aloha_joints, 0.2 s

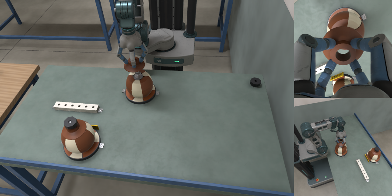R joints 48 -53 -21 122 2 80 -11, 398 -103 1084, 0 -1 -100, 97 25 0, 50, tips 0 -34 157, 35 0 157, 0 35 157, -34 0 157. Torso joints 593. Base. Camera 1253 164 1785, -65 -17 -74, -16 98 -9
[0.830, -0.933, -0.366, 2.121, 0.035, 1.389, -0.187, 0.31, 0.000, -0.034, 0.157, 0.035, 0.000, 0.157, 0.000, 0.035, 0.157, -0.034, 0.000, 0.157, 0.593, 0.000, 0.000, 0.000]

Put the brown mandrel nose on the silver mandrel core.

[0.814, -0.932, -0.371, 2.151, -0.013, 1.363, -0.133, 0.22, 0.000, -0.018, 0.151, 0.012, 0.000, 0.148, 0.000, 0.011, 0.147, -0.012, 0.000, 0.148, 0.593, 0.000, 0.000, 0.000]
